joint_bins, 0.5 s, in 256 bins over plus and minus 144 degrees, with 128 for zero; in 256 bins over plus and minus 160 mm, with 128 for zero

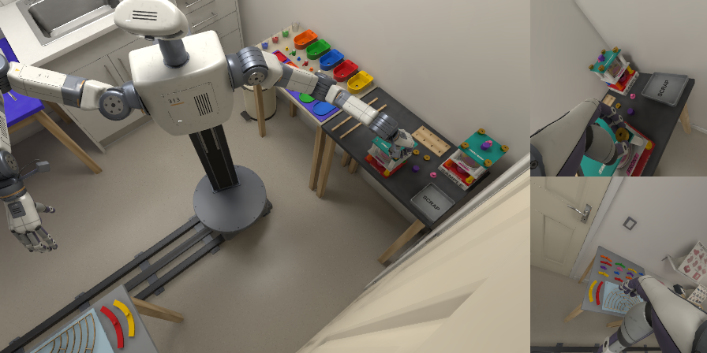R joints 41 123 -41 119 109 -46 8, 390 -487 405, 0 0 -100, 100 0 0, 96, tips 15 -12 123, 21 106 124, 4 106 125, -13 107 122, -28 104 102. L joints -7 52 27 93 18 -90 62, 389 688 166, -1 -1 -100, -14 -99 1, 18, tips 16 -30 124, 24 -64 125, 6 -62 124, -10 -40 63, -21 -39 57. Torso joints 790. Base. Camera 891 60 1276, -46 9 -88, 30 95 -6

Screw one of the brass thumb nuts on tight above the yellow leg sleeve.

128 128 128 128 128 128 128 255 128 128 128 128 128 128 128 128 128 128 128 128 128 128 128 115 131 140 121 164 149 72 8 128 128 128 128 129 128 128 128 128 128 128 125 128 128 126 128 128 128 128
